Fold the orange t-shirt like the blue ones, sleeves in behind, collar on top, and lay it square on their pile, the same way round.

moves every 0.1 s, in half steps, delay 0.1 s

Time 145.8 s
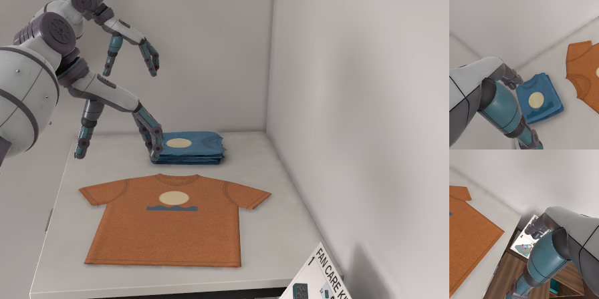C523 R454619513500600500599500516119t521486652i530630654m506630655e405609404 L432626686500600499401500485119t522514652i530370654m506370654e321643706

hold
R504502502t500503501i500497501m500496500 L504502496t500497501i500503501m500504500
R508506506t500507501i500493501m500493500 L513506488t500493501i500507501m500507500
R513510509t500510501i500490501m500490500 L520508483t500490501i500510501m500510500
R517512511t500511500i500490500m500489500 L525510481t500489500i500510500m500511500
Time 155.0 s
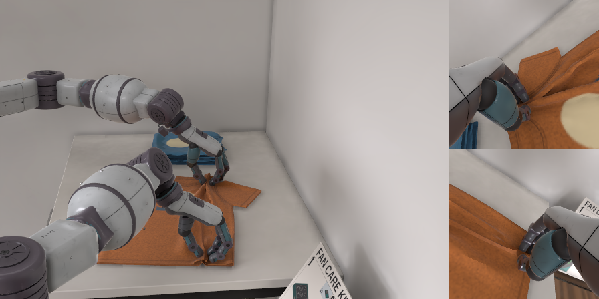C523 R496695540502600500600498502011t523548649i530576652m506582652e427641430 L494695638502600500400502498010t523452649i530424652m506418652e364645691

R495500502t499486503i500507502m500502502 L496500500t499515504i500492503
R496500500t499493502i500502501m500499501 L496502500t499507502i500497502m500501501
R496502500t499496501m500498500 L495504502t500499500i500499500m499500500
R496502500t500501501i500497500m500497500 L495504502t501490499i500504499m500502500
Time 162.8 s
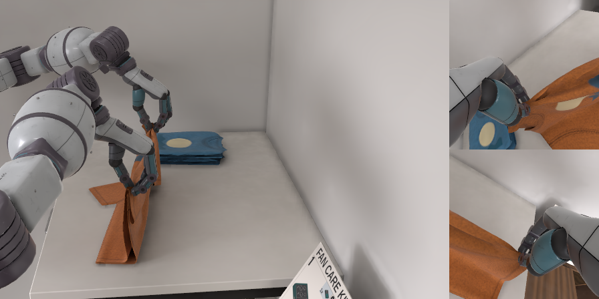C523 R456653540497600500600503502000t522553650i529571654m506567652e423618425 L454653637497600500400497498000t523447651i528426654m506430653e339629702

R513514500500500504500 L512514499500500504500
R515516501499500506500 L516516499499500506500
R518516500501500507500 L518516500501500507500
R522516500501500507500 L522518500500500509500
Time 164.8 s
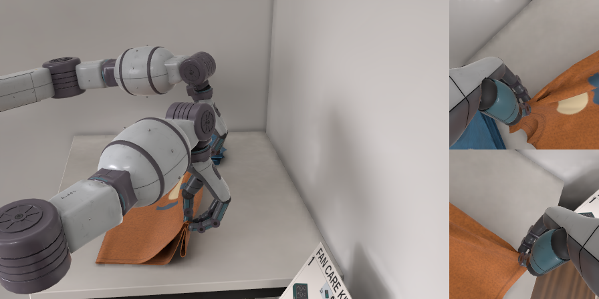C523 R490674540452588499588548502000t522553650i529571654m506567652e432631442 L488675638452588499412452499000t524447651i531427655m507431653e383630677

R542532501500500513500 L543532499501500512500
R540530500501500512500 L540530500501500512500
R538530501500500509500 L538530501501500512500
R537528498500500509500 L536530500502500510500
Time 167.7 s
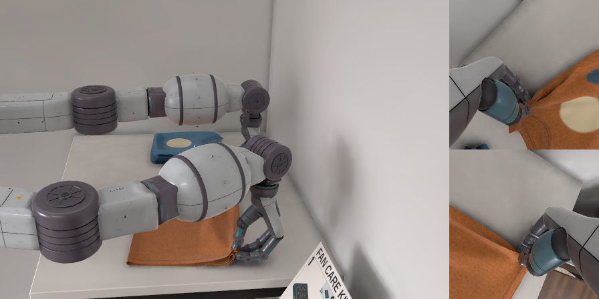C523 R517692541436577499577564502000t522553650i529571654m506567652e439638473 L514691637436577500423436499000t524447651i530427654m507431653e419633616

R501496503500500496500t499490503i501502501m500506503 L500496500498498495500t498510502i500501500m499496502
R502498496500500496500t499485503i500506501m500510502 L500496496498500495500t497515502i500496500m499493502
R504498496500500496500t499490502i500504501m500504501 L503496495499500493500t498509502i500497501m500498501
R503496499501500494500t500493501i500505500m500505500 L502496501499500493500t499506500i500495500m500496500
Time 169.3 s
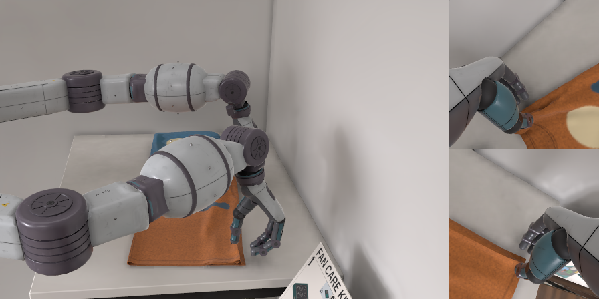C523 R521686541461592499592539502031t521532653i530584655m506584655e437635459 L518686638462592500408462498030t521467653i530417655m506417655e402633655

R491464500501500476500t500493500i500506500m500506500 L491466500499500475500t500507500i500494500m500494500
R487472500500500478500t500490500i500510500m500509500 L486470502500500478500t500510500i500491500m500491500
R487476500500502482500t500489500i500511500m500510500 L486476502500500482500t500511500i500489500m500489500
R491486500501500489500 L492486498499500488500t500508500
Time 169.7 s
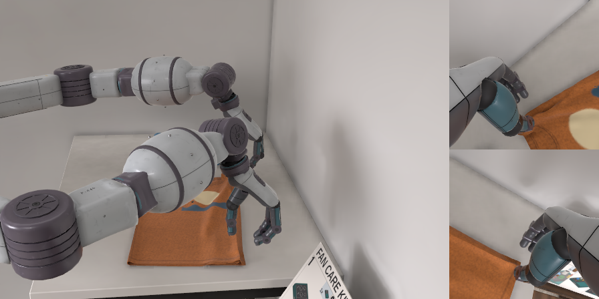C523 R520680541478598499598522502045t521525653i530591655m506591655e434631450 L517679638478598500402478498044t521474653i530410655m505410655e393633667

R498496499500500496500
hold
hold
L499500502
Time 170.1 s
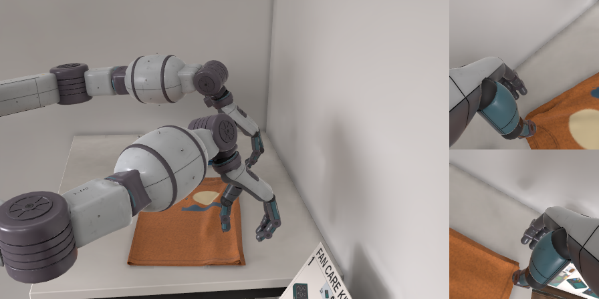C523 R519678541483599500599517502059t521518653i530598655m506598655e433630448 L516677638483599500401483498059t521482653i530402655m505402655e390633670

hold
R498498499 L497498501
R500498500 L497498501
hold
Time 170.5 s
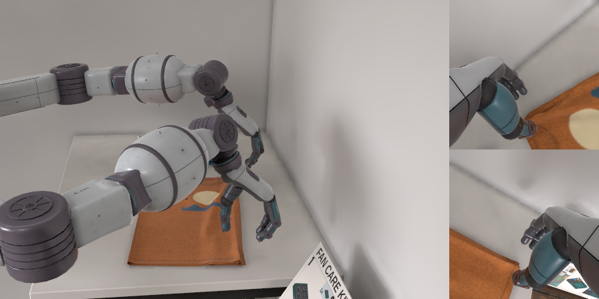C523 R519678541483599500599517502059t521518653i530598655m506598655e433630448 L516677638483599500401483498059t521482653i530402655m505402655e390633670

hold
hold
R489500499 L491500500e491492509
R479498501501500498500 L480498499
R469496500 L470494501499500497500
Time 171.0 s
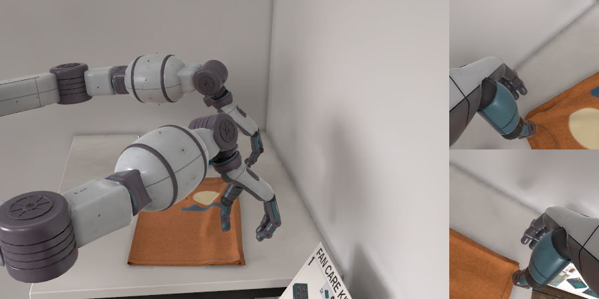C523 R519678541483599500598517502060t521518653i530598655m506598655e433630447 L515677638483599500401483498059t521482653i530402655m505402655e389632671

R462492501500500496500 L464494500500500496500
R451494500500500496500 L453496501500500496500
R440496499500500496500 L443498498500500496500
R429498498500500496500 L434498502499500493500
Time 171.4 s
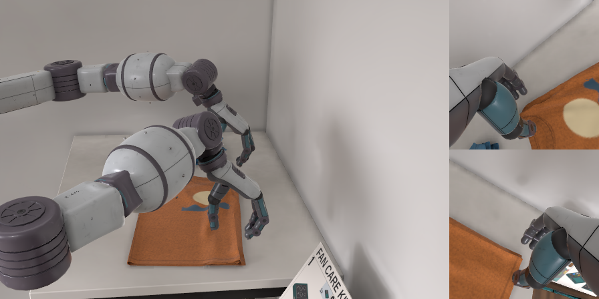C523 R511676541486599500599514502060t521518653i530598655m506598655e431630442 L508676638486599500401486498059t521482653i530402655m505402655e382633678

R422498499499500493500 L426500501499500493500e434502552
R420502500499500493500 L421504501499500493500e426502553
R420506500500500491500 L422506499499500493500e427504548
R422514499499500493500 L426516501500500491500e426510545
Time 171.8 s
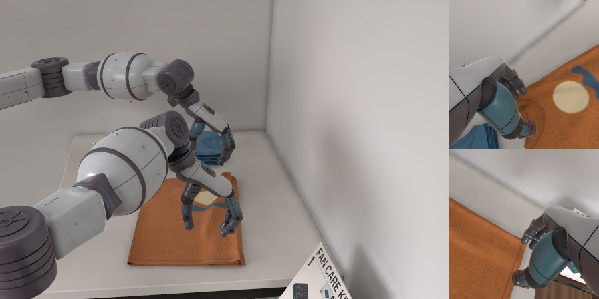C523 R496676541492600500600508502060t521518653i530598655m506598655e428630433 L493676638492600500400492498059t521482653i530402655m505402655e369633688

R428518500499500493500 L432518502500500491500
R437524500499500493500 L439524501499500493500
R448524501499500493500 L449524499498500495500
R460524500501500494500 L460526500498500495500
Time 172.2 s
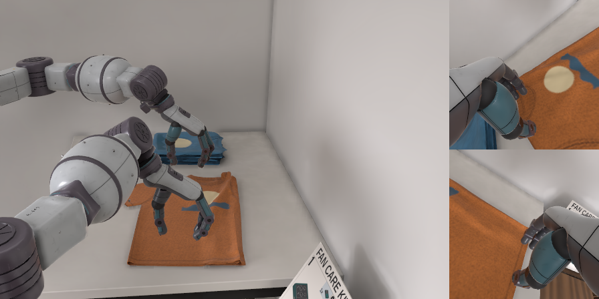C523 R481680540498600500600502502060t521518653i530598655m506598655e425632427 L479680638499600501400499498059t521482653i530402655m505402655e354636696

R468524502500500496500 L469524500498500495500
R476520499 L476520499
R482516500 L483516498
R489512499e498498495 L488512501
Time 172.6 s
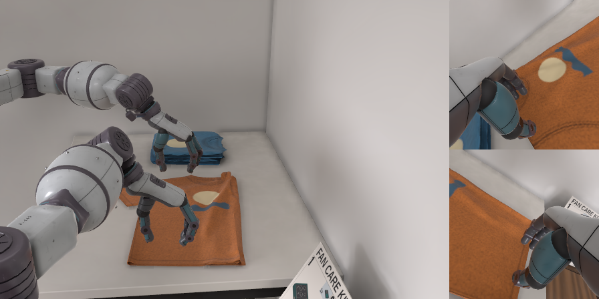C523 R474684540502600500600498502060t521518653i530598655m506598655e424634425 L472684638503600500400503498059t521482653i530402655m505402655e346638700

R494510499 L493510501
R496506500 L495506502
hold
R500500500
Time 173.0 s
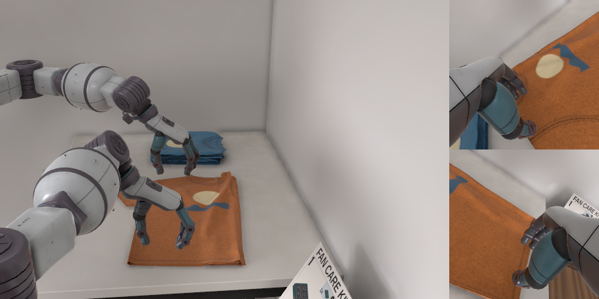C523 R472686540502600500600498501060t521518653i530598655m506598655e424634425 L470686638502600500400502498059t521482653i530402655m505402655e345639700

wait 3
L503502499
R503502499
hold
hold
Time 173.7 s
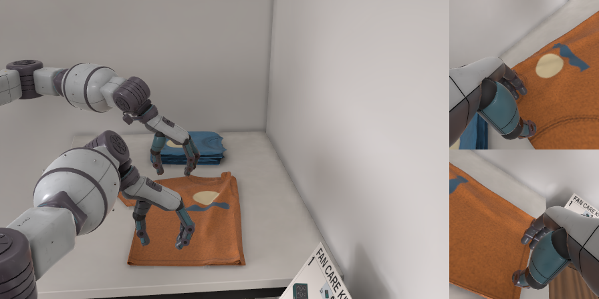C523 R472686540502600500600498502060t521518653i530598655m506598655e424634425 L470687638502600500400502498059t521482653i530402655m505402655e345639700

L500500500
hold
Rt500505500i500496500m500496500 Lt500495500i500503500m500504500
R500502500t500506500i500495500m500495500 L500504500t500493500i500505500m500505500
R498506499t500506500i500495500m500495500 L500506500i500505500m500505500
R497510501t500504500i500495500m500495500 L500508500t500496500i500505500m500505500e497496501
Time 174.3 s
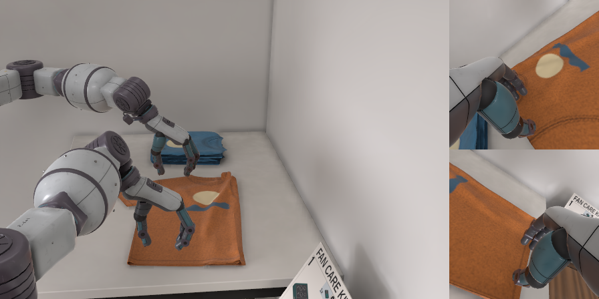C523 R472686540502600500600498502053t521522653i530595655m506595655e424634425 L470687638502600500400502498053t521478653i530405655m505405655e345639700

R499512502i500498500m500499500 L500510500i500502500m500501500
R499512502t501510498i500493499m500496499 L499512502t501491498i500506499m500503499
R498516499t500501500i500498500m500499500 L497518501t500500499i500501500m500501500
R498518499t500504500i500497500m500497500 L499518502t500496499i500504499m500503499
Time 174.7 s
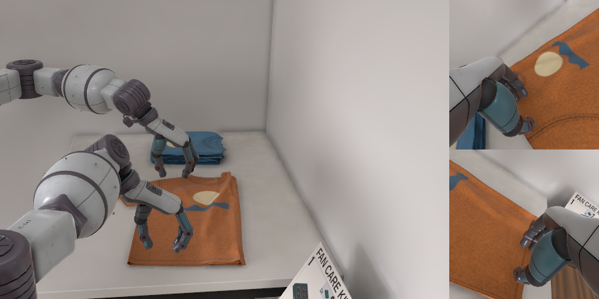C523 R472689540502600500600498502043t521527653i530590654m506591654e424635425 L470689638502600500400502498043t521473653i530410654m506409654e345639700

R499518502t500496501i500502501m500500501 L500518500t499504501i500499500m500500501
R499518502i500501500 L499518502t500502501
R499516502m500501500 L497516501i500498501
R498514499t500499500 L497512501
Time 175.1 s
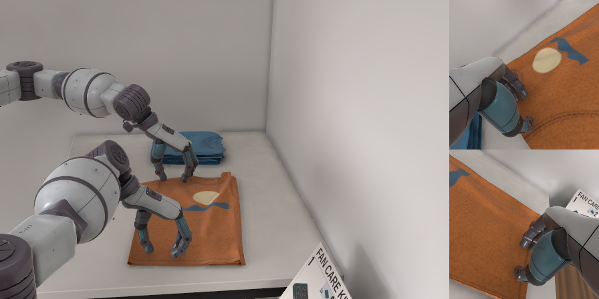C523 R472692540502600500600498502041t521527653i530589655m506589655e424637425 L470693638502600500400502498042t521473653i530411654m506410655e344641700

R498508499 L500508500m500500499
R500506500 L500506500
R500504500 L500508500
Lt500501500
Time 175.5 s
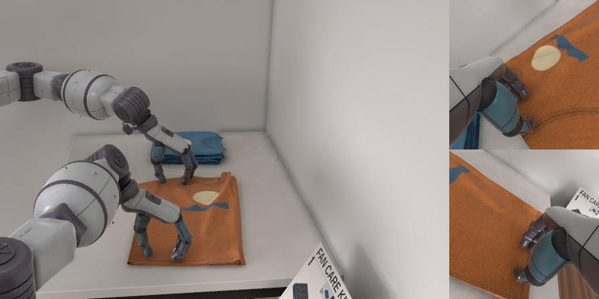C523 R471694540502600500600498502043t522527653i530589654m506590655e424638425 L470694638502600500400502498043t521473653i530410655m506410654e344641700

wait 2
Rt500501500m500499500 Lt500499500i500502500m500503500
Rt500505499i500497499m500498499 Lt501495499i500504499m500501500
Rt500510498i500494499m500496499 Lt501489498i500508498m500503499
R502504501t501513498i500492499m500496499 Lt501484497i500510498m500504499
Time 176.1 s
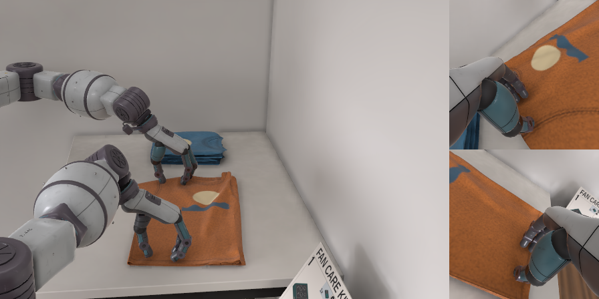C523 R471694540502600500600498502041t522528653i530589654m506589654e424638425 L469694638502600500400502498040t521473653i530412655m506411654e344641700

Rt501516496i499490498m500494498 Lt502480495i500512497m500506498
Rt501515497i499490498m500494499 Lt502484496i500510498m500506499
Rt500508498i500494499 Lt501492499
Rt500500501i500499501 Lt499502502i500501501m500502501
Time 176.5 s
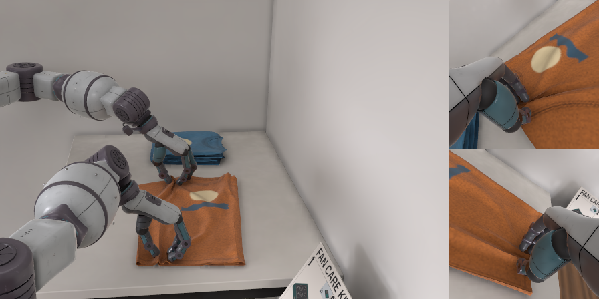C523 R472695540502600500600498502015t523545649i529578652m506583653e424638425 L470695638502600500400502498011t523452648i530425652m506417652e344642700

Rt499495502m500499501 Lt499506503i500499501
Rt499494502i500502501 Lt499506502i500498501m500501501
Rm500499501 Lt499505502i500499501
Rt500497501 Lt499505502i500499501m500501501
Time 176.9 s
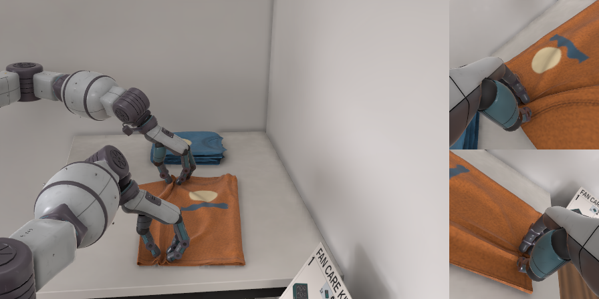C523 R471695540502600500600498502014t522544651i529577653m506580654e424638425 L470695638502600500400502498012t523455650i530425652m506419653e344642700

Rt500499501m500498500 Lt499502501
Rt501505499i500497499m500497499 Lt500497500i500503500m500503500
Rt501512497i500492498m500495498 Lt500493498i500506499m500504499
Rt502519494i500487497m500493498 Lt501487496i500510497m500506498
Rt502518493i500488496m500493498 Lt501485495i500510497m500507498
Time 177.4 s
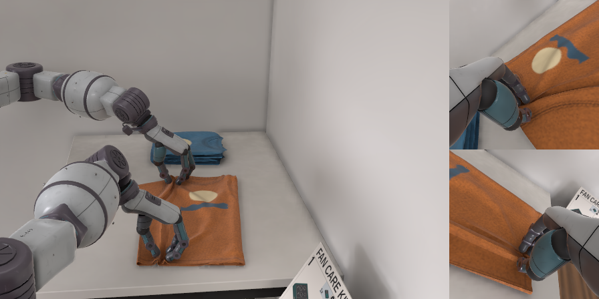C523 R471695540502600500600498502009t523546650i530574652m506577653e424638425 L470695638502600500400502498009t522454651i530427653m506422653e344642700

Rt502515494i500490496m500493498 Lt501486495i499510497
Ri500490496 Lt502484494i499512496m501506499
Rt502512495i499489496m500496499 Lt502482493i499514495m501506499
Rt502513495i499488496m500496499 Lt503481492i500515494m501506498
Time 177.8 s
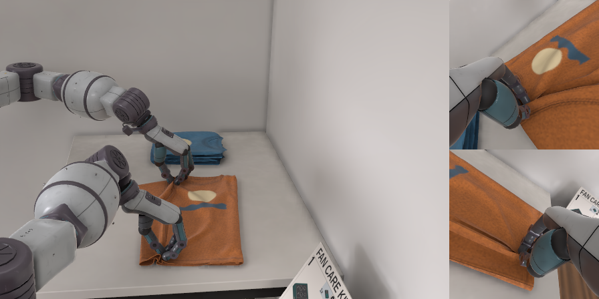C523 R471695540502600500600498502000t523557647i530569651m506569651e424638425 L470695638502600500400502498000t522449650i529430653m506428652e344642700

Rt502513495i499487496 Lt503480492i500516494m500506498
Rt503514494i500486495m500497499 Lt503479492i500517494m500506498
Rt503515494i500485495m501496500 Lt502479491
Ri500485494 Lt502478491i499518493m500507498
Rt503516493m500496499 Lt502477490
Rt503517493i499484494m500496499 Li499519492m500507497
Rm500496498 Lm501507497
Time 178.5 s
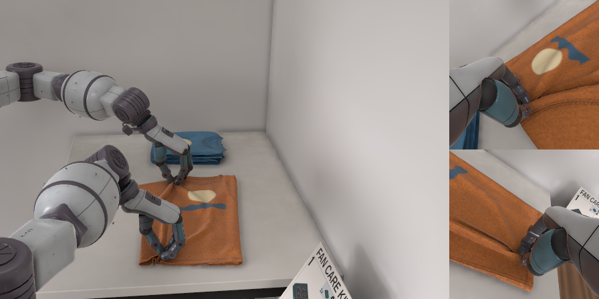C523 R471695540502600500600498502000t522557648i530569653m506566652e424638425 L470695638502600500400502498000t522449651i530430654m506430653e344642700

Rm500496498
Rt503518492i499483493m500495498
Lt502476490m500507497
Ri500482493
hold
Rt503519491
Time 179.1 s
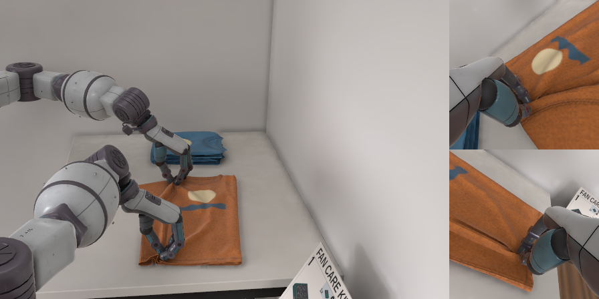C523 R471695540502600500600498502000t522557649i531568654m506564652e424638425 L470695638502600500400502498000t523448651i531430654m506431653e344642700

Li498520492m500508496
Rm501496498
R500500500 L501502498
R502496501 L502498501t502475489m501507497
R503490499 L502492501
R503486499 L504488500m501507497
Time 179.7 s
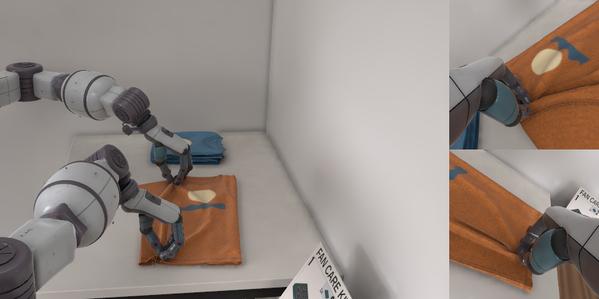C523 R471694540502600500600498502000t522557649i532568654m507564651e424638425 L470695638502600500400502498000t522449651i530430654m506432653e344641700

R503484499 L504484500
R504482500 L504482500
R506482501i497482492 L504482500m500507497
R506480501 L504480500
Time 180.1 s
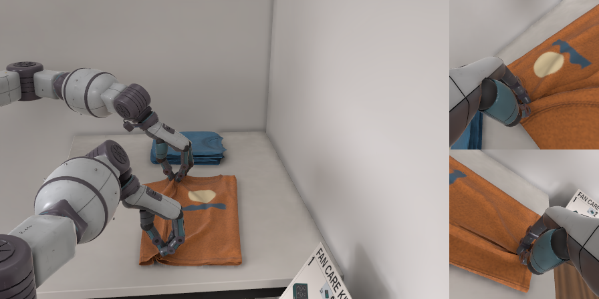C523 R472691540502600500600498502000t522558649i532568654m507562651e424637425 L470691638502600500400502498000t522449651i530430654m506432653e345641700

R508478502 L506480501e508486497
R509476500 L509476500
R512474499m500497499 L512474499t503475489m501507497
R516472499t500489504i501501501m499506504 L516472499
